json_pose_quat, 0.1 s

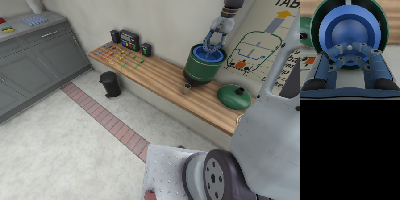R 852 -63 248, -1 0 -100, 48 88 0, 8, tips 18 -12 146, 18 12 146, -18 5 146, -18 -5 146. Camera 248 199 559, 56 7 -82, 13 -99 0
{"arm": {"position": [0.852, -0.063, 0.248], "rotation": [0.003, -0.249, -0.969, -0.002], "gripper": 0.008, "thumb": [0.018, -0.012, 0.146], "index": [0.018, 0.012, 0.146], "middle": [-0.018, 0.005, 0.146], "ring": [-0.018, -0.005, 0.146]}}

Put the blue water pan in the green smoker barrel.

{"arm": {"position": [0.852, -0.063, 0.241], "rotation": [0.002, -0.249, -0.969, -0.002], "gripper": 0.000, "thumb": [0.018, 0.007, 0.137], "index": [0.018, -0.015, 0.131], "middle": [-0.018, -0.023, 0.129], "ring": [-0.018, 0.023, 0.129]}}
